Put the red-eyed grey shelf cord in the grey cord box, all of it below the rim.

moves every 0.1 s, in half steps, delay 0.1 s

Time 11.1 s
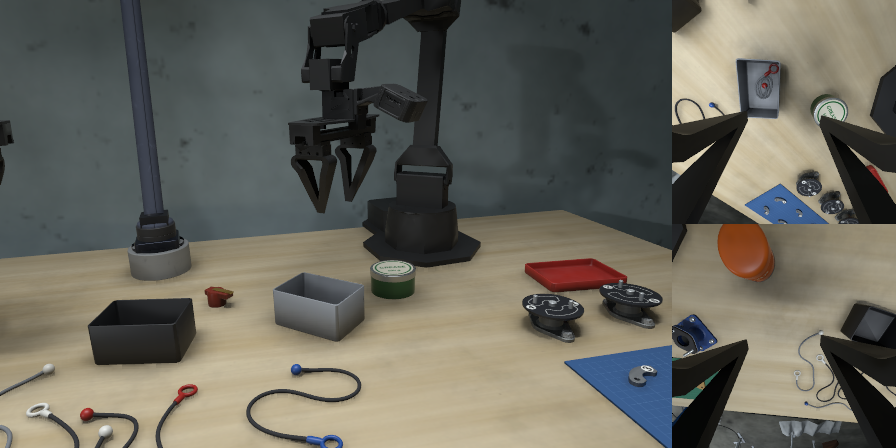C515 R397529376498600501596502529066 L501533405497600499549502587066

hold
hold
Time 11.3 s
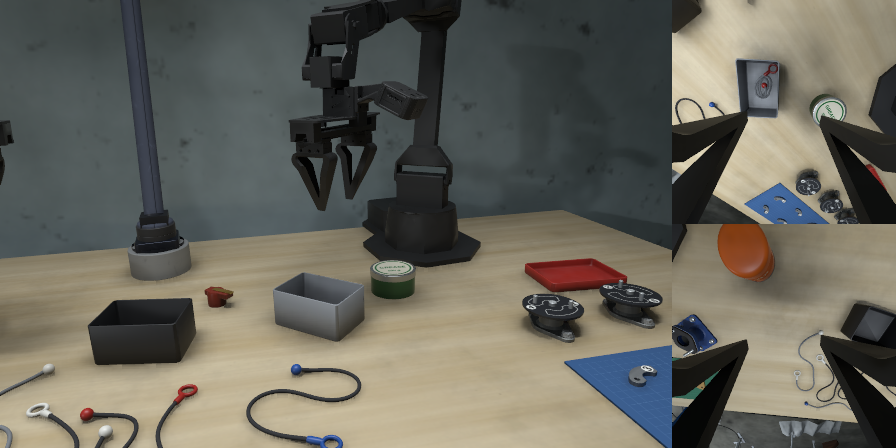C515 R397529376498600501596502529066 L501533405497600499549502587066

hold
hold
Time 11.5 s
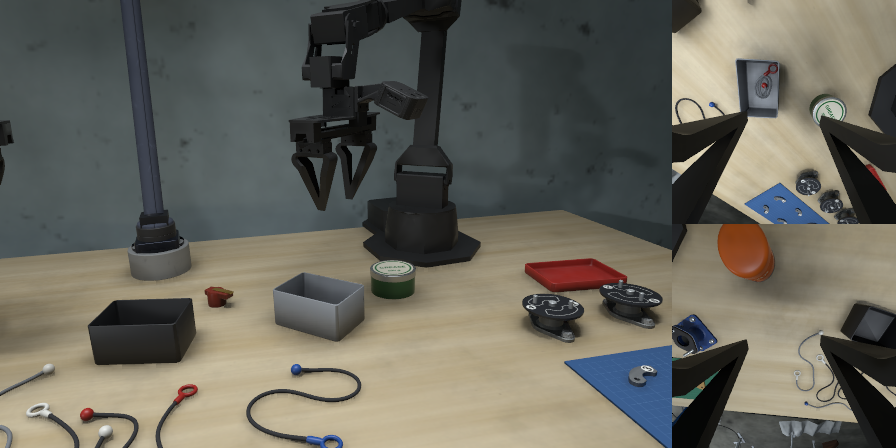C515 R397529376498600501596502529066 L501533405497600499549502587066

hold
hold
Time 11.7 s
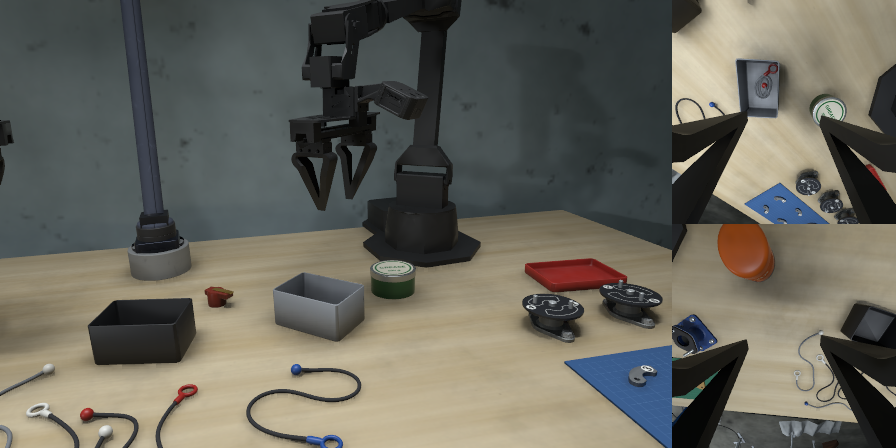C515 R397529376498600501596502529066 L501533405497600499549502587066

hold
hold
